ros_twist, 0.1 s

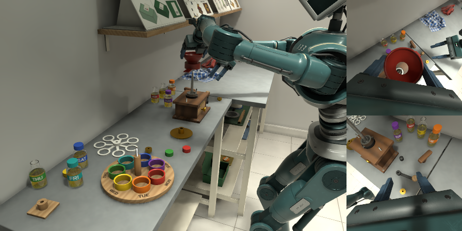R 508 -292 135, 46 46 -76, 71 -71 0, 63. L 561 -62 289, 42 -54 -73, -79 -62 0, 91. Base. Camera 167 1106 547, 35 -84 -42, -92 -39 1

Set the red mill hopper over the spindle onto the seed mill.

right_twist: {linear: {x: 0.000, y: 0.000, z: 0.000}, angular: {x: 0.00, y: 0.00, z: 0.00}}
right_gripper: {position: 0.063}
left_twist: {linear: {x: -0.007, y: 0.003, z: -0.110}, angular: {x: -0.01, y: -0.04, z: -0.05}}
left_gripper: {position: 0.082}
cmd_vel: {linear: {x: 0.000, y: 0.000}, angular: {z: 0.00}}
